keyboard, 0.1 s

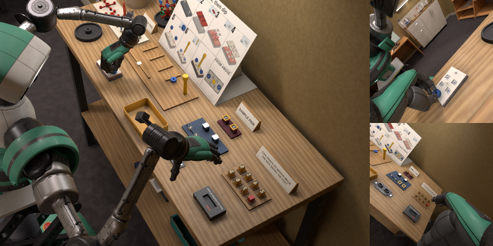R 30 1029 769, 0 100 0, 79 0 61, 96, tips 15 -12 123, 21 106 124, 4 106 125, -13 107 122, -28 104 102. L -250 1244 1377, -1 100 1, 97 1 24, 4, tips 18 -39 122, 23 -60 124, 6 -56 124, -10 -43 56, -22 -42 51. Base. Camera 1292, 1 75 67, 100 -1 0

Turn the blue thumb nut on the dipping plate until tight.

L> r2 x4 thumb 0 1 0
